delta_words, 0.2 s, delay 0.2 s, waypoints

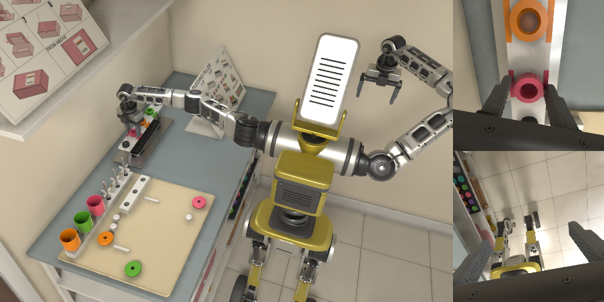R 568 835 1154, 0 100 0, 94 0 -34, 110. L -389 1126 1269, 0 100 0, 86 0 -51, 48. Base. Camera 1250, 1 70 72, 100 -2 0

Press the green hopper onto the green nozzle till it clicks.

R right 1 L left 2 up 30 near 8 tipaway 0 open 26 B501500500
